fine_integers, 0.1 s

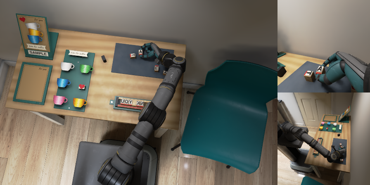R 639 -33 840, -12 82 -56, 99 15 0, 11, tips 13 22 104, 14 56 105, 5 36 59. Base. Camera 122 -77 2068, 25 2 -97, 13 -99 1
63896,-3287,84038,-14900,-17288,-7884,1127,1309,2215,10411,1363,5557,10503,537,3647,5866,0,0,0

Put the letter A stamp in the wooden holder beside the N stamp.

62492,-3662,87052,-15029,-17205,-7945,0,1398,3445,10116,1497,4367,10138,537,3647,5595,-4,-14,-3
